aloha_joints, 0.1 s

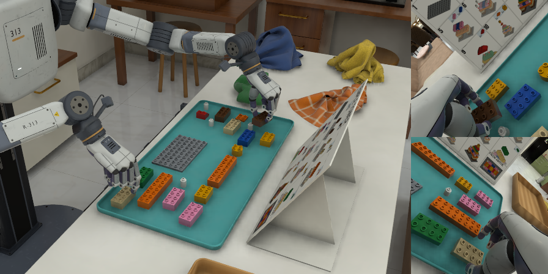R joints 68 54 -78 122 41 -79 72, 521 -191 52, 0 0 -100, 100 -4 0, 30, tips 15 15 125, 15 78 126, 6 44 74, -10 40 66, -22 39 60. L joints 62 33 -46 65 55 -66 3, 735 264 60, 0 0 -100, -96 28 0, 15, tips 15 -25 124, 16 -65 125, 6 -43 70, -10 -40 61, -21 -40 56. Torso joints 600. Camera 1073 -1005 800, -32 78 -53, 92 39 2
[1.082, 0.571, -0.809, 1.136, 0.952, -1.145, 0.055, 0.15, 0.015, -0.025, 0.124, 0.016, -0.065, 0.125, 0.006, -0.043, 0.070, -0.010, -0.040, 0.061, -0.021, -0.040, 0.056, 1.193, 0.941, -1.369, 2.130, 0.719, -1.375, 1.259, 0.32, 0.015, 0.015, 0.125, 0.015, 0.078, 0.126, 0.006, 0.044, 0.074, -0.010, 0.040, 0.066, -0.022, 0.039, 0.060, 0.600]

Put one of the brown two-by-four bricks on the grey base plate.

[1.047, 0.606, -0.792, 1.255, 1.100, -1.193, -0.148, 0.00, 0.017, -0.048, 0.117, 0.019, -0.043, 0.117, 0.006, -0.043, 0.067, -0.010, -0.040, 0.060, -0.021, -0.040, 0.054, 1.193, 0.941, -1.370, 2.130, 0.719, -1.376, 1.259, 0.32, 0.015, 0.016, 0.125, 0.015, 0.078, 0.126, 0.006, 0.043, 0.074, -0.011, 0.040, 0.066, -0.021, 0.038, 0.060, 0.600]
